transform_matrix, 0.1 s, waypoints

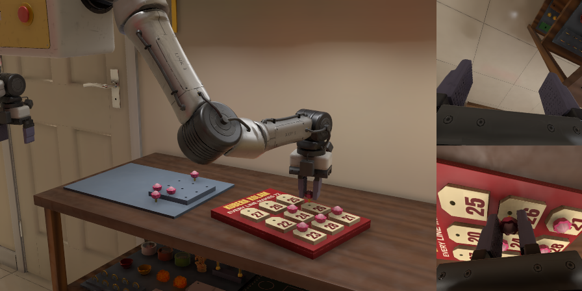R 318 -556 65, 1 0 -100, 13 -99 0, 23. L 180 400 118, 0 0 -100, 22 -98 0, 94. Camera -797 -981 499, 82 51 -26, 53 -85 -1
right matrix: 0.991 0.134 0.008 0.318 0.134 -0.991 0.000 -0.556 0.008 0.001 -1.000 0.065; gripper: 0.023
left matrix: 0.977 0.215 0.003 0.180 0.215 -0.977 -0.002 0.400 0.003 0.003 -1.000 0.118; gripper: 0.094

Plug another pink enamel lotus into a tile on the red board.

right matrix: 0.991 0.134 0.008 0.318 0.134 -0.991 0.001 -0.556 0.008 0.000 -1.000 0.056; gripper: 0.013
left matrix: 0.976 0.220 0.003 0.180 0.220 -0.976 -0.002 0.400 0.003 0.003 -1.000 0.118
